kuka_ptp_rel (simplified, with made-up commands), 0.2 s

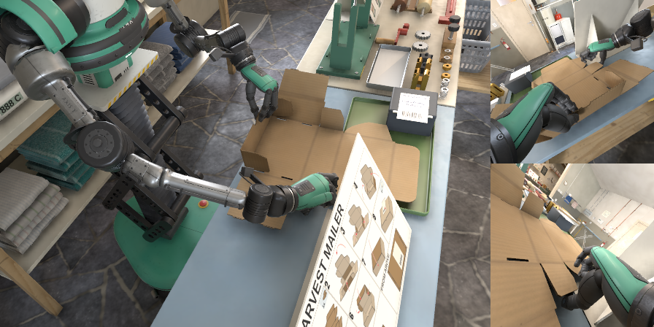R joints 55 25 -56 42 122 -39 -81, 664 -139 26, 28 35 -90, 56 70 45, 26, tips 16 19 106, 16 75 107, 6 44 74, -10 40 66, -21 39 60. L joints 11 18 -28 122 16 -74 38, 441 29 98, 3 -35 -94, -99 10 -8, 0, tips 15 -39 123, 20 -52 126, 4 -51 123, -12 -48 121, -28 -49 109. Torso joints 334. Base. Camera 778 -721 784, -32 61 -73, 92 39 -9

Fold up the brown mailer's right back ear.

R: PTP_REL {A1 0.35, A2 1.43, A3 -0.95, A4 3.20, A5 -1.13, A6 0.98, A7 3.12}
L: PTP_REL {A1 -1.82, A2 0.31, A3 -0.45, A4 -2.11, A5 -0.86, A6 3.82, A7 -0.43}
L: GRIP(0.4)
L: SET_thumb({thumb_x 0.4, thumb_y 0.8, thumb_z 0.9})
L: SET_ring({ring_x -0.1, ring_y -0.9, ring_z 0.0})
